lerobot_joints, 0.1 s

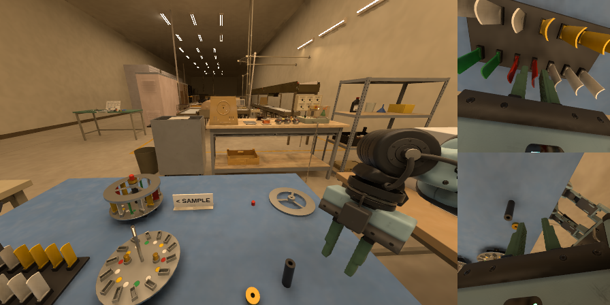R joints 135 57 -83 117 -62 94 -56, 413 -217 155, -12 24 -96, -87 -49 -1, 28. L joints 137 81 -100 100 -87 95 19, 451 506 65, 0 0 -100, 0 -100 0, 22. Torso joints 346. Base. Camera 227 -4 436, 94 -4 -35, -5 -100 0
{"right_j1.pos": 135.0, "right_j2.pos": 57.3, "right_j3.pos": -83.0, "right_j4.pos": 117.0, "right_j5.pos": -61.9, "right_j6.pos": 93.6, "right_j7.pos": -55.7, "right_grip.pos": 26, "left_j1.pos": 136.8, "left_j2.pos": 81.3, "left_j3.pos": -99.6, "left_j4.pos": 100.3, "left_j5.pos": -86.8, "left_j6.pos": 95.2, "left_j7.pos": 18.8, "left_grip.pos": 20, "t1.pos": 345.5, "forward.pos": 0.0, "left.pos": 0.0, "turn_left.pos": 0.0}

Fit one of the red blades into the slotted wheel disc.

{"right_j1.pos": 135.0, "right_j2.pos": 57.3, "right_j3.pos": -83.0, "right_j4.pos": 117.0, "right_j5.pos": -61.9, "right_j6.pos": 93.6, "right_j7.pos": -55.7, "right_grip.pos": 26, "left_j1.pos": 136.8, "left_j2.pos": 81.3, "left_j3.pos": -99.6, "left_j4.pos": 100.3, "left_j5.pos": -86.8, "left_j6.pos": 95.2, "left_j7.pos": 18.8, "left_grip.pos": 1, "t1.pos": 345.5, "forward.pos": 0.0, "left.pos": 0.0, "turn_left.pos": 0.0}
